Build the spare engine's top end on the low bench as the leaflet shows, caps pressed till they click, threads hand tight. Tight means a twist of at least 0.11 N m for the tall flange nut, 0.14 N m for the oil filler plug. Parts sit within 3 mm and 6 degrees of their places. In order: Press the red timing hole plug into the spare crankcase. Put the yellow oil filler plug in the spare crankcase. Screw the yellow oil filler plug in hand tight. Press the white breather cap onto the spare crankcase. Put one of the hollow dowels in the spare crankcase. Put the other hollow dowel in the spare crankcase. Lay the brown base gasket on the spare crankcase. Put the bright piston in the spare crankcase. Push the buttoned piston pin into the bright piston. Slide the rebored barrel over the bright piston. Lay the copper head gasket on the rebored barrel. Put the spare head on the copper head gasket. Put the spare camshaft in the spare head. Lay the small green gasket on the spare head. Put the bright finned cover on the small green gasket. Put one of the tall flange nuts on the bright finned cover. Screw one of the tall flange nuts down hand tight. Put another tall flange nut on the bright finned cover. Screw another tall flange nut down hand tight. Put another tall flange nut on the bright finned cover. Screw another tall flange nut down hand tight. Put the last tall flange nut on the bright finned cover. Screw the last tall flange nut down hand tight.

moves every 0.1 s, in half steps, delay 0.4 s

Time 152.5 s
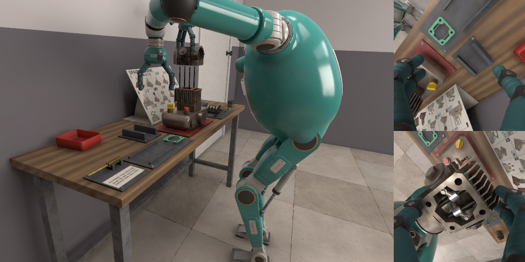C520 R488506544506599490450512586101t500441647i512560647m488557647e524460612 L461541485500600500405500469103t500561646i512440647m488440647e488476416

R503500503
R500500503
R500502500
R501502498
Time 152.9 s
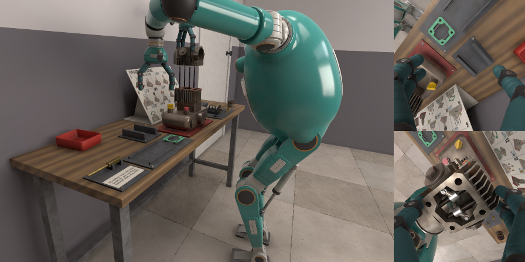C520 R488507544504599489451511586101t500441647i512560647m488557647e525461614 L461541485500600500405500469103t500561646i512440647m488440647e488476416

hold
hold
R502492501
hold
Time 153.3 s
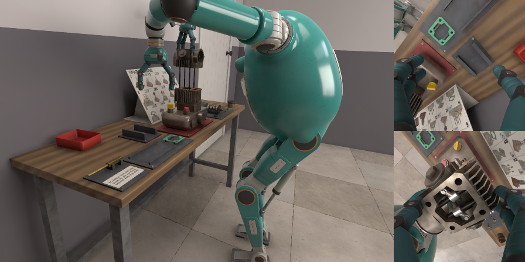C520 R488509545503599489451511586101t500441647i512560647m488557647e525461614 L461541485500600500405500469103t500561646i512440647m488440647e488476416

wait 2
R500498500
R500506500
R500516500
R502522501
R503526500
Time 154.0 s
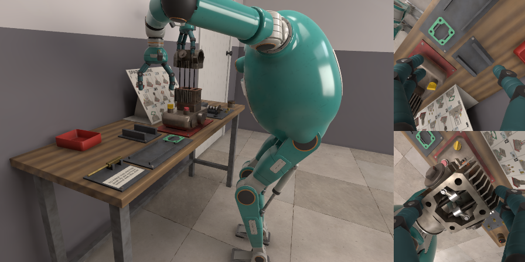C520 R488509545503599489451511586101t500441647i512560647m488557647e525462614 L461541485500600500405500469103t500561646i512440647m488440647e488476416

R503530500
R500536500
R500538500e497516503
R502534501e499514504
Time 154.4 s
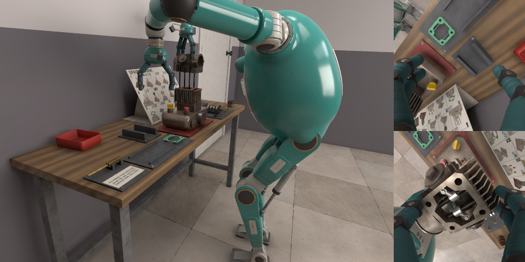C520 R488516545503599489451511586101t500441647i512560647m488557647e524465615 L461541485500600500405500469103t500561646i512440647m488440647e488476416

R503528500e499514504
R501522498e497512500
R501516498e499508502
R500510500e498504499
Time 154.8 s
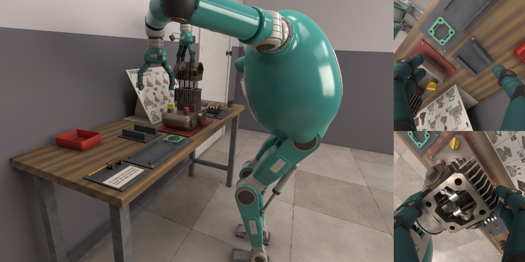C520 R488524545503599489451511586101t500441647i512560647m488557647e524469616 L461541485500600500405500469103t500561646i512440647m488440647e488476416

R502510501e500508503
R502506501e500504500
R501506498e500502500
R500500500
